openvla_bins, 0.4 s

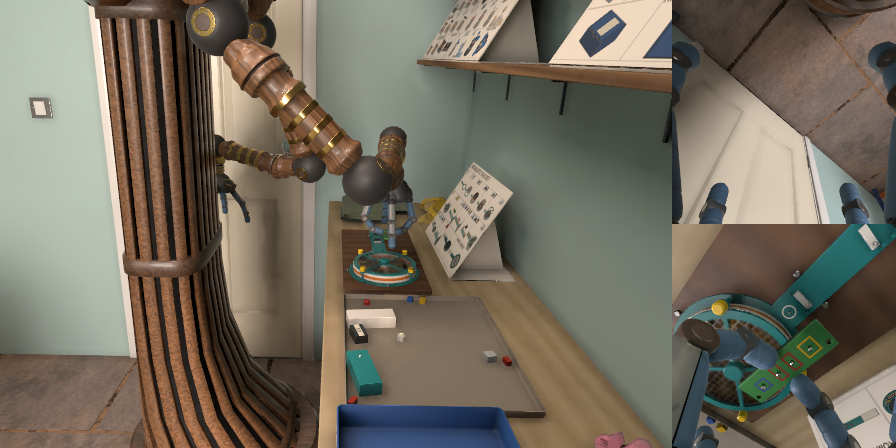R 158 31 1558, -3 97 26, 100 3 -1, 25, tips 0 -22 163, 136 0 165, 0 23 163, -135 0 167. L -454 -23 1991, -2 95 31, -1 31 -95, 195, tips 0 110 179, 110 0 179, 0 -110 179, -110 0 179. Base. Camera 611, 2 -95 -31

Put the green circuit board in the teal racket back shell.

118 126 193 127 127 128 28 128 128 128 128 128 128 128 128 128 128 128 128 128 128 128 128 128 128 255 128 128 128 128 128 128 128 128 128 128 128 128 128 128 128
